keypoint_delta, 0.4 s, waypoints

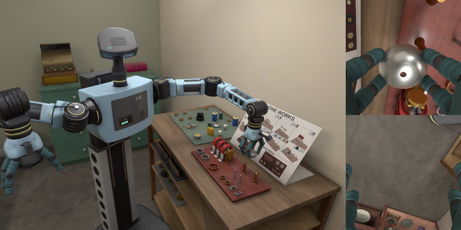R -401 423 531, 0 100 1, 67 -1 74, 112, tips 19 -66 131, 19 66 131, -19 66 131, -19 -66 131. L 362 612 924, 1 100 0, -84 1 -54, 40, tips 18 28 131, 19 -28 130, -19 -29 131, -19 28 131. Base. Camera 735, 0 41 91, 100 1 0

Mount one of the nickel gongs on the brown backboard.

R500500501500499498500501498t500500500i500500500m500500500r500500500 L500526413514501506491500489t500493498i501510497m501513497r501490498 B500500500
